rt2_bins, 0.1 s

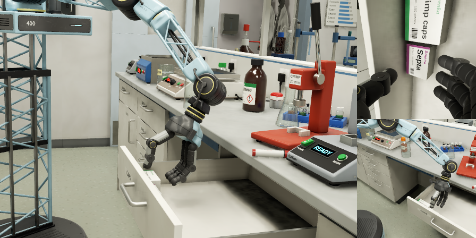R 853 -39 856, -26 -44 -86, 45 74 -51, 66, tips 0 -45 176, 30 44 179, 0 44 179, -30 44 178. Camera 1707 -970 1269, -64 74 -20, 75 66 5

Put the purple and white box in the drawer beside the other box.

0 125 133 144 134 124 128 109 128 125 128 128 131 128 128 131 128 128 131 128
